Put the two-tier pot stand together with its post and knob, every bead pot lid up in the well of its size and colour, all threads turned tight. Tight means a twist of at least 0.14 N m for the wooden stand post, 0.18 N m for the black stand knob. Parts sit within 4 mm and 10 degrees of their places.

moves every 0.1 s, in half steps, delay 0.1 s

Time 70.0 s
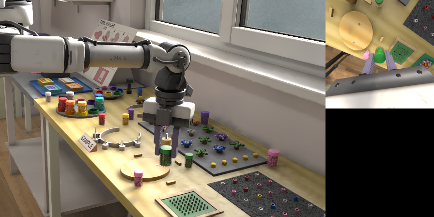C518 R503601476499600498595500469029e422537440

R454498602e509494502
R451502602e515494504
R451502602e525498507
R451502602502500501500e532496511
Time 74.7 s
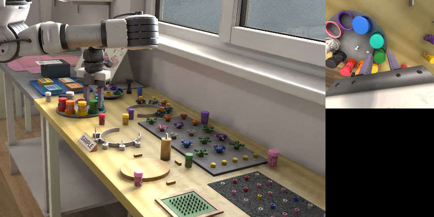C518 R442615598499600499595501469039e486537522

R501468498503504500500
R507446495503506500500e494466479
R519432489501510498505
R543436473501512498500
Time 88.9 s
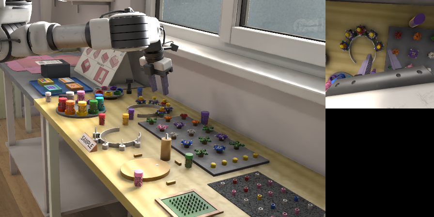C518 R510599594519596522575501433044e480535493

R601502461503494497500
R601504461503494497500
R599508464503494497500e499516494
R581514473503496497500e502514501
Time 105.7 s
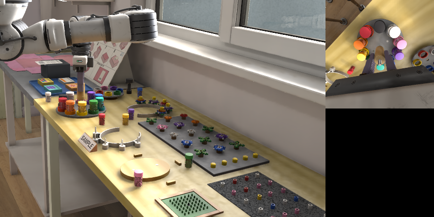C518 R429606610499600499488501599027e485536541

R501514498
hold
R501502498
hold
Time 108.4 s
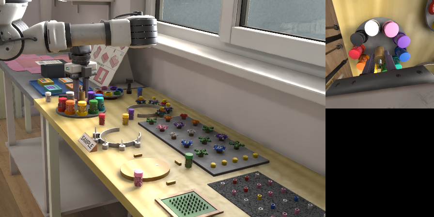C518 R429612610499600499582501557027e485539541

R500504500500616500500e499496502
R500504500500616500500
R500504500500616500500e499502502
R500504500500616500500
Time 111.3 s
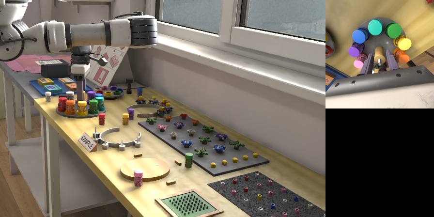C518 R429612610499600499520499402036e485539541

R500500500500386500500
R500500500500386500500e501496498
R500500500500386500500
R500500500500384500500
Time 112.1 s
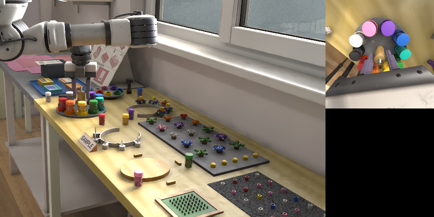C518 R429612610499600499595501530036e485539541

R500500500500386500500
R500500500500386500500e501496498
R500500500500386500500
R500500500500386500500e501498498
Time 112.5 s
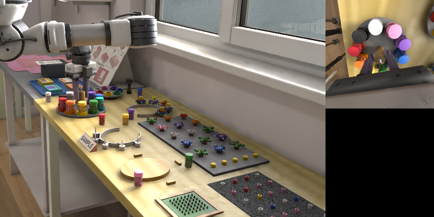C518 R429612610500600499542501591036e485539541

R500500500499384502500
R500500500499384502500e501498498
R500500500502386501500
R500500500502386501500e500498497
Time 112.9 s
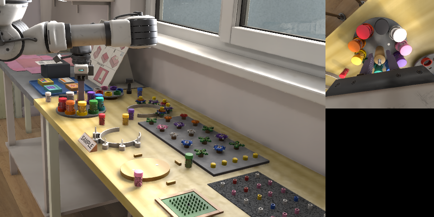C518 R429612610499600499460501592036e485539541

R500500500500386500500
R500500500500386500500e500498500
R500500500500386500500
R500500500500386500500e501496498
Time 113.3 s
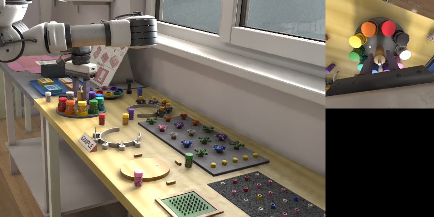C518 R429612610500600499405500532036e485539541

R500500500500384500500
R500500500499394502500
R500500500499410502500e501498498
R500500500500438500500
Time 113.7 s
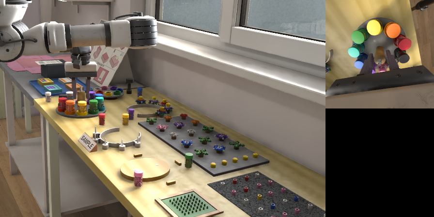C518 R429612610499600499409499458036e485539541

R500500500500472500500
hold
R500500500500500500500
R500500500500500500480
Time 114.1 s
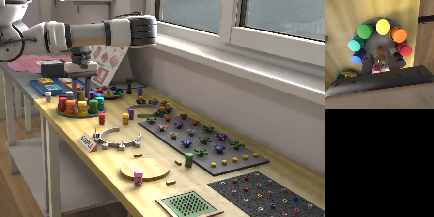C518 R429612610499600499415499447036e485539541

hold
hold
hold
hold
hold
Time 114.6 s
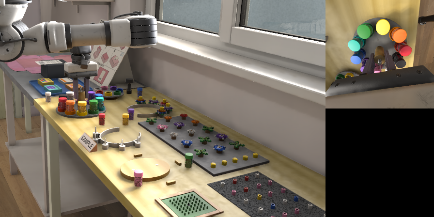C518 R429612610499600499415499447027e485539541

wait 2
R500502500500516500500
R500502500500538500500
R500502500500570500500
R500502500501598498500e500500500
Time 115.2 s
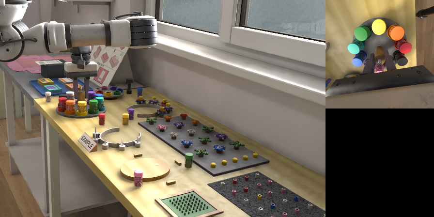C518 R429612610499600499404499471027e485540541

R500502500501612498500
R500502500500614500500e499500502
R500502500500614500500
R500502500500614497500e499496504
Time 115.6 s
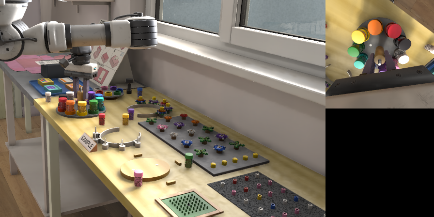C518 R429612610499600499414499551027e485540541

R500502500500616497500
R500502500498616499500e499498504
R500502500498614499500
R500502500498614499500e500494500
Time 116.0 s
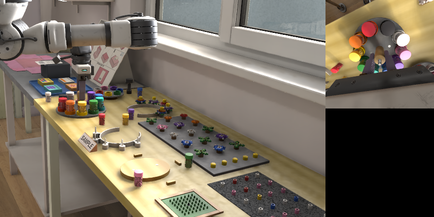C518 R429612610499600499490501600027e485540541

R500502500498614499500
R500502500498614499500
R500502500498616499500e502498501
R500502500498616499500
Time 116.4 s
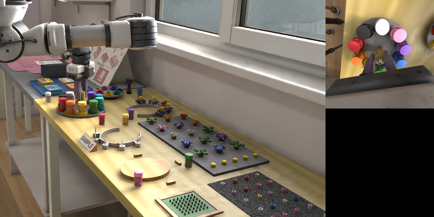C518 R429612610499600500560501580027e485540541

R500502500498614499500
R500502500498614499500e500500503
R500502500498614499500
R500502500498614499500e500500503
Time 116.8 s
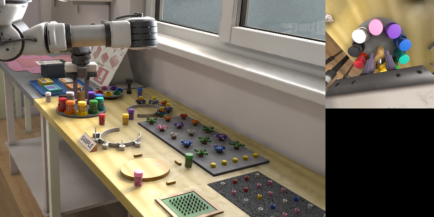C518 R429612610499600500600501510027e485540541

R500502500498616499500e500498503
R500502500498616499500
R500500500498614499500e499498504
R500500500500614500500
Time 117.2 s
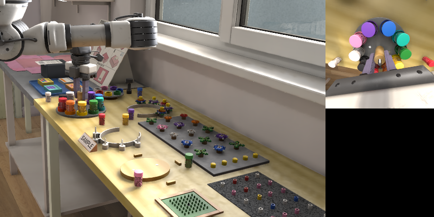C518 R429612610499600499574500433027e485540541

R500500500500614500500e499498502
R500500500498616499500
R500500500500616500500e499498502
R500500500500612500500
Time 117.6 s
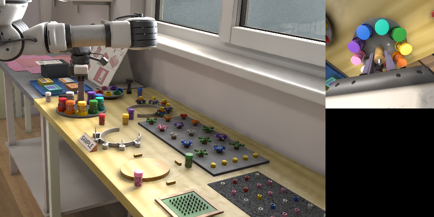C518 R429612610499600499499499400027e485540541

R500500500498598499500
R500500500500580500500e500498500
R500500500500546500500
hold
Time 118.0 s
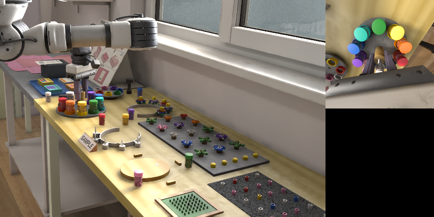C518 R429612610499600499445499417027e485540541

R500500500500504500500
hold
hold
R500500500500498500510
R500500500500500500509
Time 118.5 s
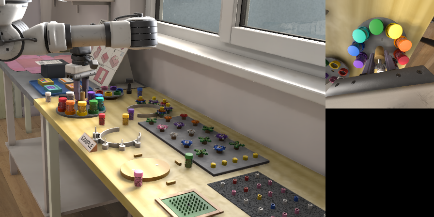C518 R429612610499600499444499417027e485540541

hold
hold
hold
hold
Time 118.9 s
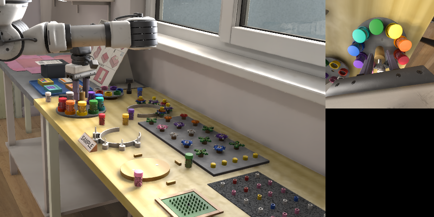C518 R429612610499600499444499417036e485540541

R500500500500496500500
R500500500500482500500
R500500500500464500500
R500500500500432500500
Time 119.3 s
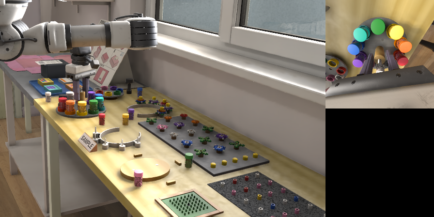C518 R429612610499600499455499410036e485540541

R500500500500404500500e500496500
R500500500500390500500
R500500500500386500500
R500500500499384502500e500496500
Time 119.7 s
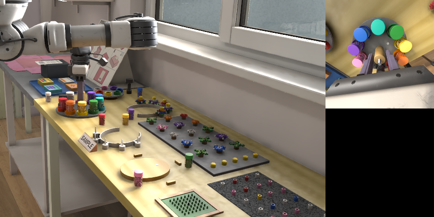C518 R429612610499600500539500408036e485541541

R500500500499384502500
R500500500500386500500
R500500500500386500500e500496500
R500500500500386500500
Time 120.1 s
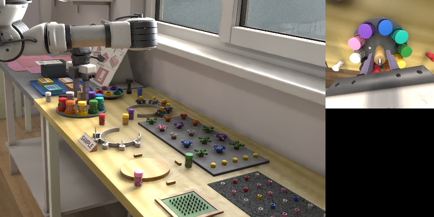C518 R429612610499600499591500458036e485540541

R500500500500386500500e500494500
R500500500500386500500
R500500500500384500500
R500500500499384502500e501498498
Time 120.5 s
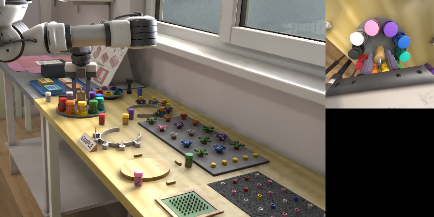C518 R429612610499600499592501539036e485540541

R500500500499386502500
R500500500500386500500e501496498
R500500500500386500500
R500500500500386500500e501496498
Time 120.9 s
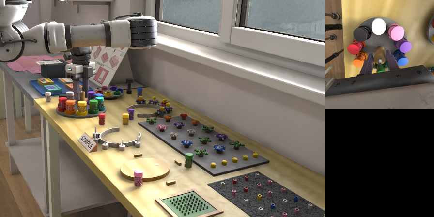C518 R429612610499600499533501595036e485540541

R500500500500386500500
R500500500500386500500e501496498
R500500500499386502500
R500500500499384502500e501498498
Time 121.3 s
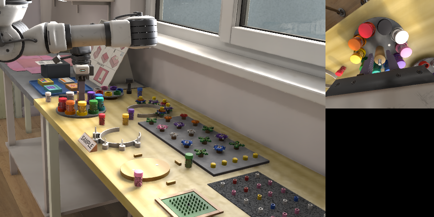C518 R429612610500600499452501588036e485539541

R500500500502384501500
R500500500502386501500e501500496
R500500500500386500500
R500500500500386500500e500498500
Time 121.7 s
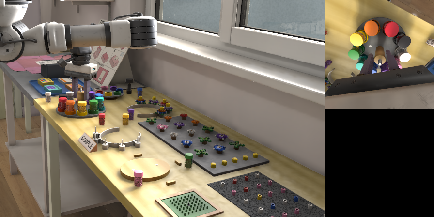C518 R429612610500600499403500523036e485540541

R500500500500388500500
R500500500500400500500e501496498
R499500502499420502500
R500500500499452502500
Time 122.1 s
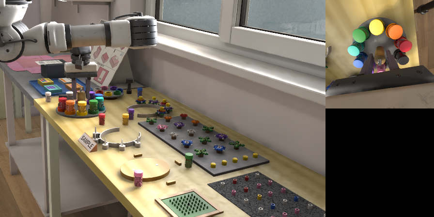C518 R429612610500600499412499453036e485539541

hold
hold
R500500500500500500480
hold
hold
